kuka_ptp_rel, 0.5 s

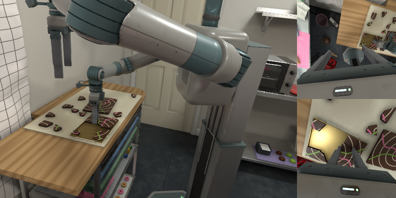R joints 48 42 -64 115 60 -97 68, 508 -218 37, 0 0 -100, -8 -100 0, 45. L joints 109 28 -88 97 108 -98 71, 586 105 413, 0 0 -100, 0 -100 0, 128. Torso joints 802. Base. Camera 421 842 634, -17 -90 -40, -99 14 10

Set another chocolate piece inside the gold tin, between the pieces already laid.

R: PTP_REL {A1 -0.08, A2 0.18, A3 -0.06, A4 -0.03, A5 -0.06, A6 -0.02, A7 -0.14}
R: GRIP(41.4)
